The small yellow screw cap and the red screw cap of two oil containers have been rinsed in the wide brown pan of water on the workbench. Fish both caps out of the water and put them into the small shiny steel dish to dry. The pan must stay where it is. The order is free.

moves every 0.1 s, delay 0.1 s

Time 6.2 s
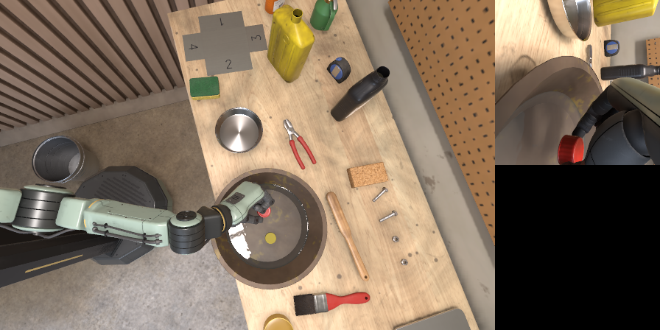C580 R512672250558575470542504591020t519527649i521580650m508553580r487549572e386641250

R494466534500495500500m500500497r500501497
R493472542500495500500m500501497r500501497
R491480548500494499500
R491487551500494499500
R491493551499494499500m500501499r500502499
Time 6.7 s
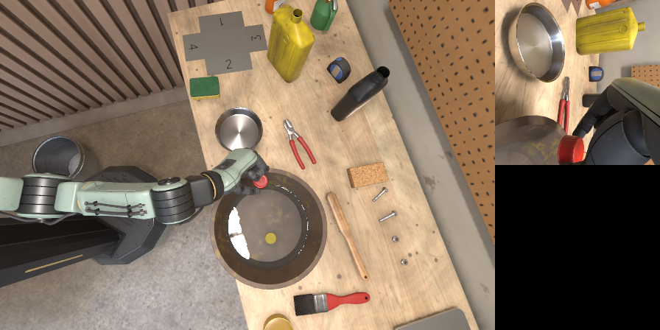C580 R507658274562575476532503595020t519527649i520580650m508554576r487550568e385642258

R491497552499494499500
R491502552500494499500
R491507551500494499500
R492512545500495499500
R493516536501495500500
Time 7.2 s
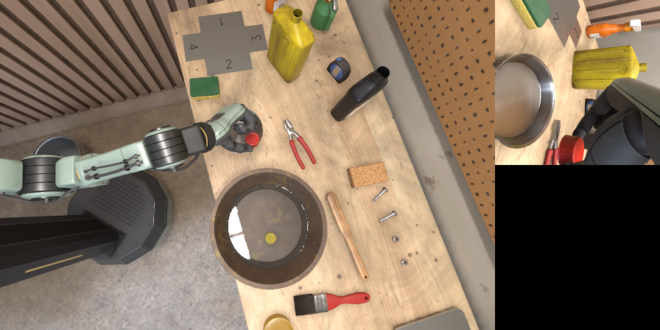C580 R501661304566573482522504598021t519527649i520580650m508554576r487552567e382644269

R496516523501496500500
R498515512500497499500
R499509504
R499503501
hold
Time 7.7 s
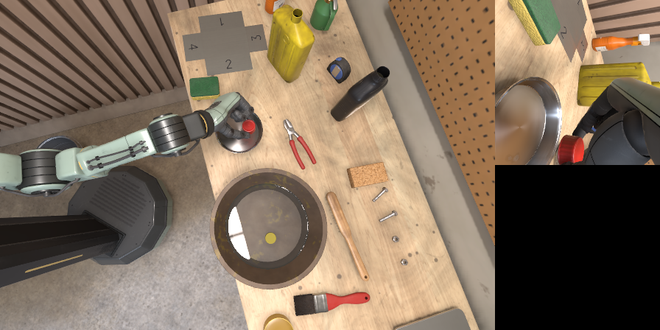C580 R500666309567573485518504598021t519527649i520580650m508554576r487552567e380645270

R500500500
R500502500
R501510499
R501520500
R501526500
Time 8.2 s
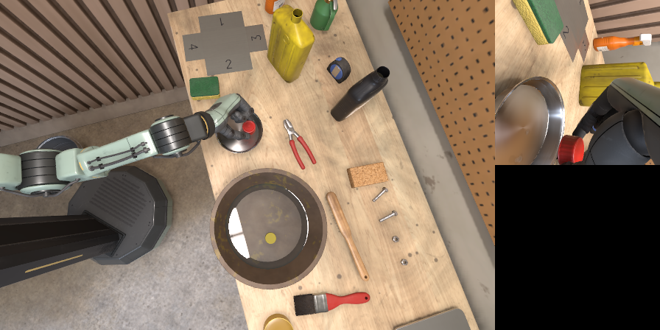C580 R501671308567573485518504598021t519527649i520580650m508554576r487552567e379645270

R501527500
R500522500
R499516500
R499511500
R500507500
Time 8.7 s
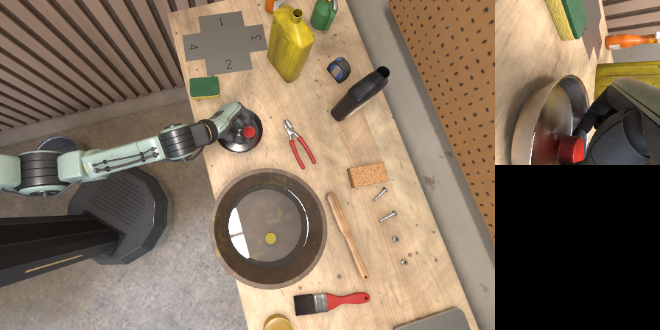C580 R501682309567573485518504598021t519527649i520580650m508554576r487552567e377647270

hold
hold
hold
R499500500t500506499i501494499
Rt500501500i500499500
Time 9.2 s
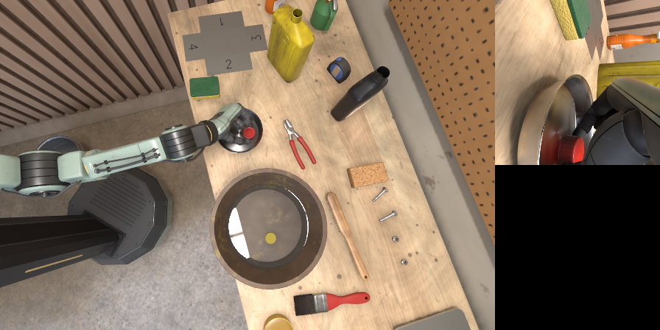C580 R501683309567573485518504598021t519527649i520580650m508554576r487552567e377647270

Rt500499500i500501500
hold
Rt500499500i500501500
Rt500499500
Rt500495500i499505500m500500501r500500501
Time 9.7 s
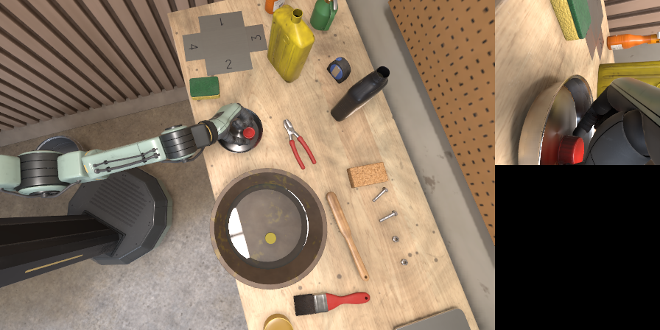C580 R501683309567573485518504598024t519525649i520582651m508554576r487552567e377647270

Rt500493499i499509499m500499506r500498505
Rt500491499i499511499m500499507r500499506
Rt500491500i500512500m500500507r500499506
Rm500500507r500499506
Rt501497500m500499506r500498505
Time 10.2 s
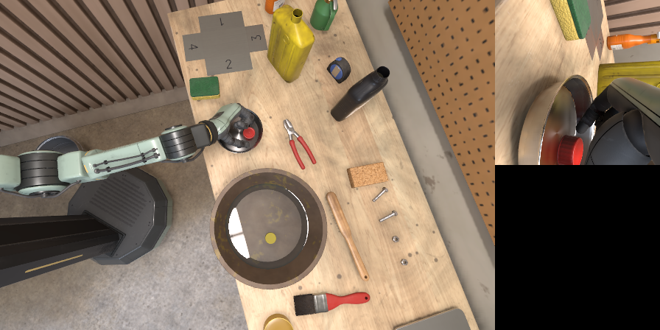C580 R501683309567573485518504598043t519513649i519598650m508553586r487550576e377647270

Rm500499505r500498504
Rr500499503
R500495500
R500487500
R501477496500501501500
